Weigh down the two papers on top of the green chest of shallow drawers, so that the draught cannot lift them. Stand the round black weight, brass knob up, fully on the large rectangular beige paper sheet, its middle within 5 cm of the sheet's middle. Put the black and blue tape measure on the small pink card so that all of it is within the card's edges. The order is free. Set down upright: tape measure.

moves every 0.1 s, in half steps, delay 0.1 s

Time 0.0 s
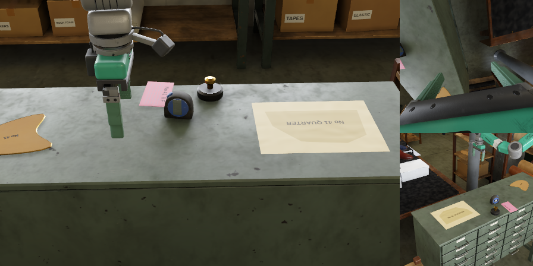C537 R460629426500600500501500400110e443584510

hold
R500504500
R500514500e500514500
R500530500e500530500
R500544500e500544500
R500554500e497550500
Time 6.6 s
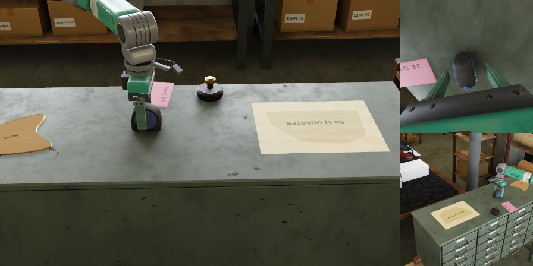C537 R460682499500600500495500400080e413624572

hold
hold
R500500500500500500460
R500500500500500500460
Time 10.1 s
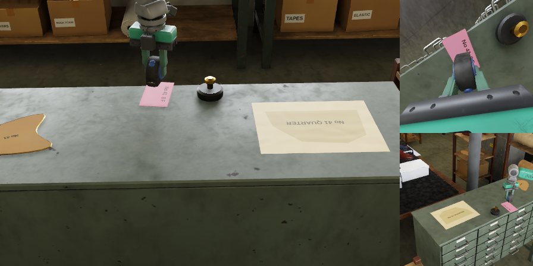C537 R465669535500600500598500478032e396619586

R503500519500476500500
R502500514500486500500
R501498510
R501498504
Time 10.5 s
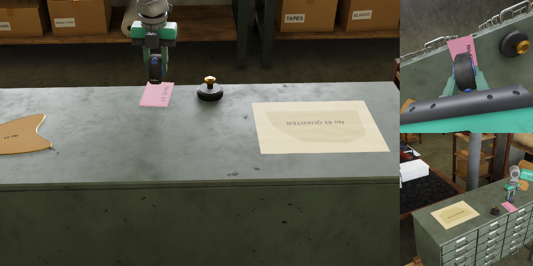C537 R465669537500600500599500490032e394620586

hold
hold
hold
R497522503
R493544504
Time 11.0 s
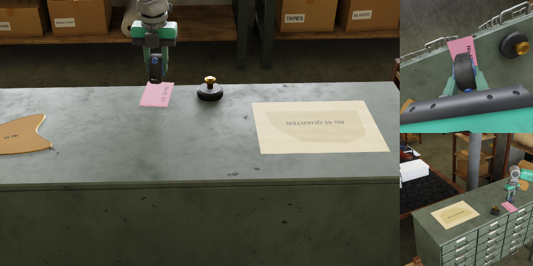C537 R465669538500600500599500490032e394621586

R491554502
R496550501
R498540501e493508495
R498526501
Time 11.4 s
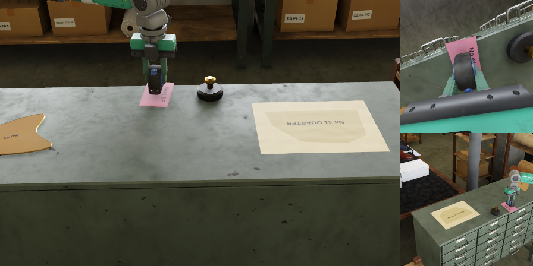C537 R464680538500600500599500490032e391625584

R501512502
hold
hold
R500498500
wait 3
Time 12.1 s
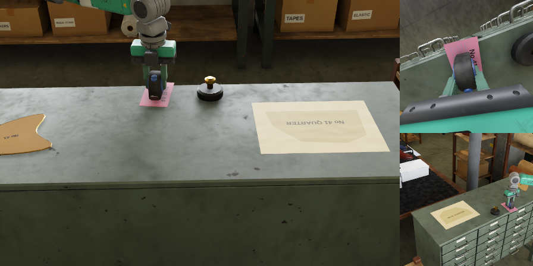C537 R464682538500600500599500490032e390625584

R500500500500500500512
hold
hold
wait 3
R500490500500500500514
